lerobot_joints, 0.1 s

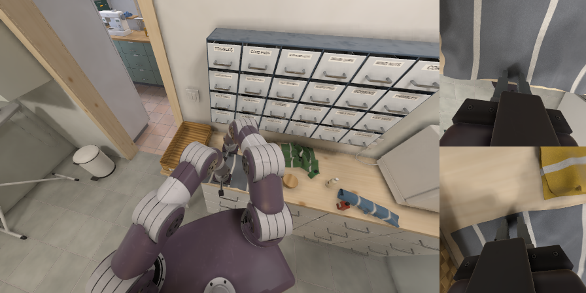R joints 10 46 47 59 -23 16 46, 531 -295 16, 21 -15 -97, -56 -83 1, 20. L joints -52 64 5 91 -15 11 32, 356 -172 16, 14 -10 -99, -56 -83 0, 22. Torso joints 811. Base. Head -20 52. Camera 12 -27 830, 58 -21 -78, -34 -94 0
{"right_j1.pos": 9.7, "right_j2.pos": 45.6, "right_j3.pos": 46.5, "right_j4.pos": 59.4, "right_j5.pos": -23.1, "right_j6.pos": 16.4, "right_j7.pos": 46.2, "right_grip.pos": 22, "left_j1.pos": -52.0, "left_j2.pos": 64.1, "left_j3.pos": 4.8, "left_j4.pos": 90.9, "left_j5.pos": -14.8, "left_j6.pos": 11.2, "left_j7.pos": 32.1, "left_grip.pos": 24, "t1.pos": 810.8, "forward.pos": 0.0, "left.pos": 0.0, "turn_left.pos": 0.0, "pan.pos": -20.1, "tilt.pos": 51.5}

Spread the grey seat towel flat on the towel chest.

{"right_j1.pos": 9.7, "right_j2.pos": 45.9, "right_j3.pos": 46.6, "right_j4.pos": 59.1, "right_j5.pos": -23.5, "right_j6.pos": 16.3, "right_j7.pos": 46.5, "right_grip.pos": 22, "left_j1.pos": -52.0, "left_j2.pos": 64.5, "left_j3.pos": 4.8, "left_j4.pos": 90.8, "left_j5.pos": -14.5, "left_j6.pos": 11.1, "left_j7.pos": 31.9, "left_grip.pos": 24, "t1.pos": 810.4, "forward.pos": 0.0, "left.pos": -0.1, "turn_left.pos": 0.0, "pan.pos": -20.1, "tilt.pos": 51.5}
